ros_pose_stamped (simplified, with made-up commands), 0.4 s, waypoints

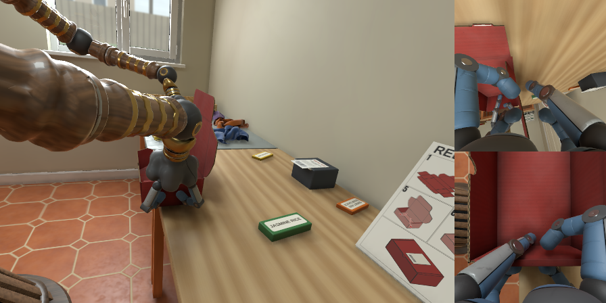R 593 -104 20, 0 48 -88, 71 -62 -34, 12, tips 0 3 178, 34 0 132, 0 34 132, -34 0 132. L 704 216 93, 22 -57 -79, 70 66 -28, 15, tips 0 0 179, 34 0 132, 0 -34 132, -34 0 132. Base. Camera 495 -755 380, 35 88 -31, 94 -34 10
right_pose: {position: {x: 0.5929, y: -0.1039, z: 0.0201}, orientation: {x: -0.894, y: -0.372, z: -0.095, w: 0.231}}
right_gripper: {position: 0.0117}
right_thumb: {thumb_x: 0.0000, thumb_y: 0.0028, thumb_z: 0.1777}
right_index: {index_x: 0.0345, index_y: -0.0001, index_z: 0.1320}
right_middle: {middle_x: -0.0002, middle_y: 0.0341, middle_z: 0.1316}
right_ring: {ring_x: -0.0342, ring_y: -0.0001, ring_z: 0.1319}
left_pose: {position: {x: 0.7045, y: 0.2157, z: 0.0928}, orientation: {x: 0.336, y: 0.884, z: -0.240, w: 0.218}}
left_gripper: {position: 0.0151}
left_thumb: {thumb_x: 0.0000, thumb_y: 0.0005, thumb_z: 0.1788}
left_index: {index_x: 0.0345, index_y: 0.0001, index_z: 0.1319}
left_middle: {middle_x: 0.0001, middle_y: -0.0342, middle_z: 0.1322}
left_ring: {ring_x: -0.0345, ring_y: 0.0001, ring_z: 0.1320}
base: {forward: 0.0000, left: 0.0000, turn_left: 0.000}

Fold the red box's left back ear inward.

right_pose: {position: {x: 0.5914, y: -0.1016, z: 0.0121}, orientation: {x: -0.894, y: -0.373, z: -0.093, w: 0.231}}
right_gripper: {position: 0.0212}
right_thumb: {thumb_x: 0.0000, thumb_y: -0.0067, thumb_z: 0.1824}
right_index: {index_x: 0.0345, index_y: -0.0001, index_z: 0.1319}
right_middle: {middle_x: -0.0003, middle_y: 0.0342, middle_z: 0.1315}
right_ring: {ring_x: -0.0336, ring_y: -0.0007, ring_z: 0.1324}
left_pose: {position: {x: 0.7129, y: 0.1858, z: 0.0681}, orientation: {x: 0.333, y: 0.885, z: -0.238, w: 0.221}}
left_gripper: {position: 0.0150}
left_thumb: {thumb_x: 0.0000, thumb_y: 0.0004, thumb_z: 0.1792}
left_index: {index_x: 0.0344, index_y: 0.0001, index_z: 0.1323}
left_middle: {middle_x: 0.0002, middle_y: -0.0340, middle_z: 0.1330}
left_ring: {ring_x: -0.0342, ring_y: 0.0001, ring_z: 0.1316}
base: {forward: 0.0000, left: 0.0000, turn_left: 0.001}
